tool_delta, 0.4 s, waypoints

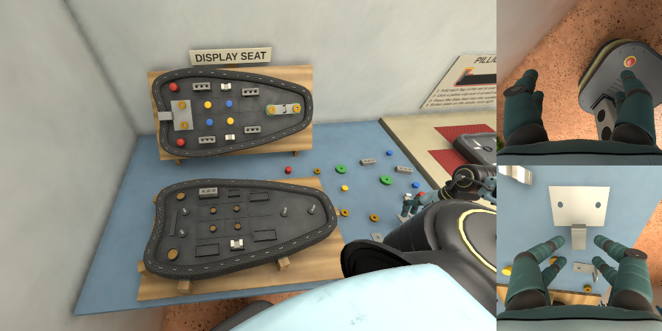R 527 594 273, -1 100 0, 28 0 -96, 40, tips 18 -28 131, 19 28 131, -19 28 131, -19 -28 131. L -287 967 -218, 0 100 0, 54 0 84, 112, tips 19 66 131, 19 -66 131, -19 -66 131, -19 66 131. Base. Head -29 50. Camera 1452, 0 77 64, 100 0 0

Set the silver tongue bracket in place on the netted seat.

R501499541500501501501t500500500i500500500m500500500r500500500 L500500500500500500500 B500500500
